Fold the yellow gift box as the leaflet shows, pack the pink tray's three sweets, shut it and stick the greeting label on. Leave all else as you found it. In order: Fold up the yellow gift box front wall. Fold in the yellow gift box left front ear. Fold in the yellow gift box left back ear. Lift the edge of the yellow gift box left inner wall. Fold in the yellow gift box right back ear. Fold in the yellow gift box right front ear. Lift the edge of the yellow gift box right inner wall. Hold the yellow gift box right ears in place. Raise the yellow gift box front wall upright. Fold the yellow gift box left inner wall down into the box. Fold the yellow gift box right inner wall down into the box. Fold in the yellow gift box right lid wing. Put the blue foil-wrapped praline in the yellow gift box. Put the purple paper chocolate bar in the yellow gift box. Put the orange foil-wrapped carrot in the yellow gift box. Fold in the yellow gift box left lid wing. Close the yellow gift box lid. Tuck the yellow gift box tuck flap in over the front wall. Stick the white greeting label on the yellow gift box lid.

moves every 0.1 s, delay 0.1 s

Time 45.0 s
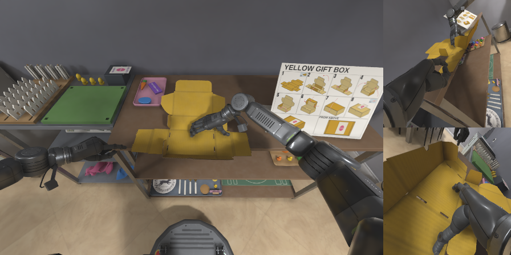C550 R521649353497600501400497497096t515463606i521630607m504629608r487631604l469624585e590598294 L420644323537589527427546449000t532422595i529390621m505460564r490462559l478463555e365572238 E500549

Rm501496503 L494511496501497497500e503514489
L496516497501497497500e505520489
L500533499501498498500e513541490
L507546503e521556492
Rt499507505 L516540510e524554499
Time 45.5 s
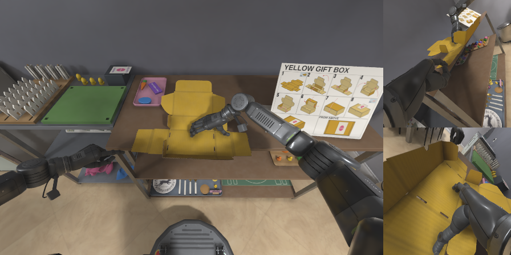C550 R521649353498600501400498497096t515463606i521630607m504630608r487631604l469624585e590598294 L417652321539587530431550447000t532422595i529390621m505460564r490462559l478463555e368583233 E500549

L522521516e519537506
L521501518500501501500
Rt500507506m502497504 L516488515499503502500
L508475511499505503500
L504467507498508503500
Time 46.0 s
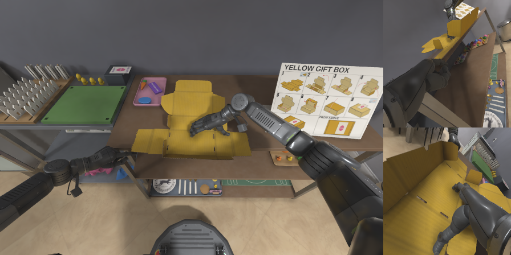C550 R521649353497600501400497497096t515463605i521630607m504630608r487631604l469624585e590598294 L425661327539587529430549448000t532422595i529390621m505460564r490462559l478463554e375598236 E500549

Rm501497503 L504457510497511505500
L509454510495515507500
L516452510495515508500
L522454509495515509500
L528458508496514509500
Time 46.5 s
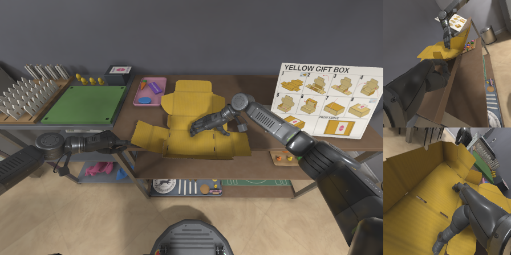C550 R521649353497600501400497497096t515463606i521630607m504630609r487631604l469624585e590598294 L429642331536592517417540461000t532422595i529391622m505460564r490462559l478463554e371587245 E500549

Rm501498502 L533461508496513509500
L537465506497511509500e510497534
L535464504497509508500
L519457500498506506500i500498499
Rt499508505m500498502 L503455498
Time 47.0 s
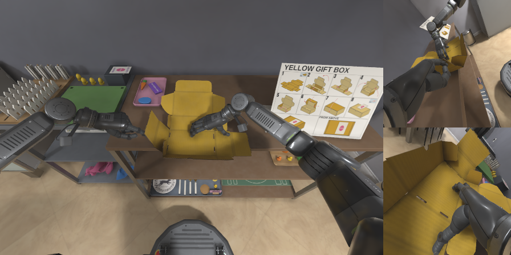C550 R521649353497600501400498497096t515463606i521630607m505630608r487631604l469624585e590598294 L444623333523597505405524477000t532422595i529391622m505460564r490462559l478463554e374584260 E500549

L496470498
L498489499
Li500501500
Rt499506505
hold
